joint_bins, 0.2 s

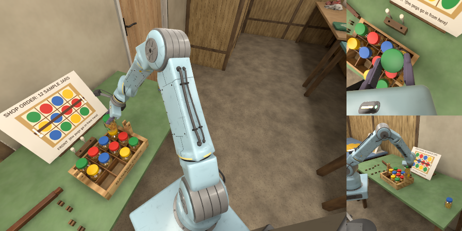R joints 18 41 24 105 41 37 56, 607 112 191, 22 63 -74, 95 -33 1, 47. Torso joints 526. Base. Camera 5 140 751, 55 -38 -75, -57 -82 0

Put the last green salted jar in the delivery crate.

131 119 137 147 121 135 111 136 128 128 128 128
